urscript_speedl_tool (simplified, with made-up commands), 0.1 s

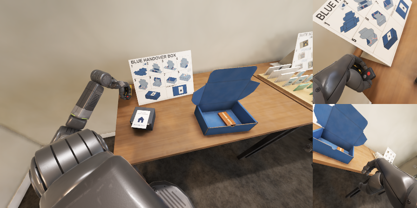R 484 387 108, 8 94 32, 21 -33 92, 30, tips 15 24 124, 24 69 125, 7 69 125, -10 40 66, -21 39 60. L -228 453 532, -1 100 0, -39 0 -92, 33, tips 16 -20 124, 21 -68 125, 4 -67 125, -12 -66 122, -27 -88 109. Base. Head 41 42. Camera 1328, -4 72 70, 100 6 0

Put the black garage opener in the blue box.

right: speedl(in_tool([0.000, 0.000, 0.000, 0.00, 0.00, 0.00]), a=5)
right: rq_move(175)
right: set_thumb([0.000, 0.000, 0.000])
right: set_index([0.000, 0.000, 0.000])
right: set_middle([0.000, 0.000, 0.000])
right: set_ring([0.000, 0.000, 0.000])
right: set_little([0.000, 0.000, 0.000])
left: speedl(in_tool([0.186, 0.158, -0.102, 0.00, 0.00, 0.95]), a=5)
left: rq_move(208)
left: set_thumb([0.000, 0.000, 0.000])
left: set_index([0.000, 0.000, 0.000])
left: set_middle([0.000, 0.000, 0.000])
left: set_ring([0.000, 0.000, 0.000])
left: set_little([0.000, 0.000, 0.000])
set_base([0.000, 0.000, 0.00])
set_head([0.00, 0.00])
